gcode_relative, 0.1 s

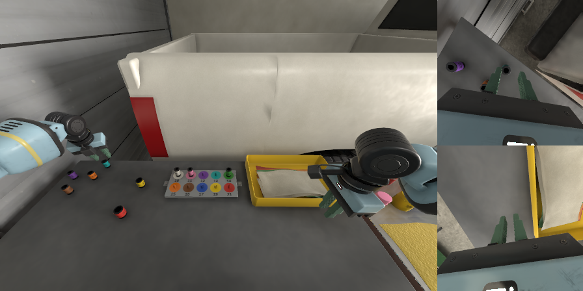R 393 -295 129, -1 0 -100, 100 0 -1, 15. L 661 508 70, 28 11 -95, 40 -92 1, 36. Base. Head 0 40. Camera 201 0 515, 77 0 -64, 0 -100 0

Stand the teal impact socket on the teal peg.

T2 G91 G1 X0.0 Y1.2 Z0.3
